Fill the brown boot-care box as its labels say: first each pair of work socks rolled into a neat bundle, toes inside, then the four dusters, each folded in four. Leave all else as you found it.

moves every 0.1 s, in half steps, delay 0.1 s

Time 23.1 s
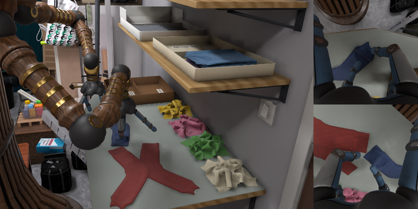C524 R466665545500600500498500600050t500465679i646500657m499535678r354500657e450608444 L419674623500600500418500557049t500534679i644500659m500465679r354500657e380565711

hold
hold
hold
hold
hold
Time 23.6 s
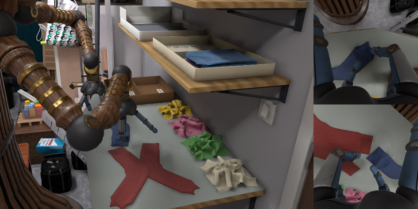C524 R467665543500600500498500600050t500465679i646500657m499535678r354500657e449607441 L419674623500600500418500557049t500534679i644500659m500465679r354500657e380565711

L500506498
L502516498
L502524498
L502526498
L503524496
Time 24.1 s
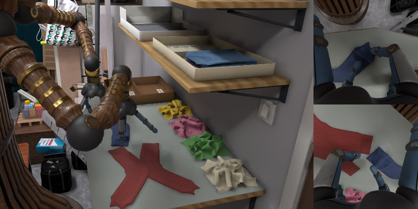C524 R467665543500600500498500600050t500465679i646500657m499535678r354500657e449607441 L419678623500600500418500557049t500534679i644500659m500465679r354500657e380567710

L501518496
L499510496
L498504500
Lm501498502
Lm501497502
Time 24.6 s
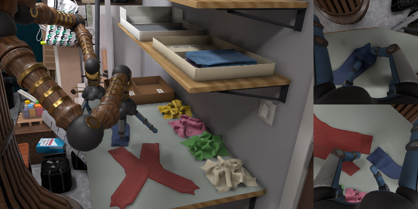C524 R467665542500600500498500600050t500465679i646500657m499535678r354500657e449607441 L420681622501600499418501557048t500534679i644500659m499467678r354500657e380570710

Lt500497500i502500498m501499502
Lt500495500m501502501
Lt500495500m500503501
Lt500495500m500503501
Lt500495500m500498501
Lt500495500
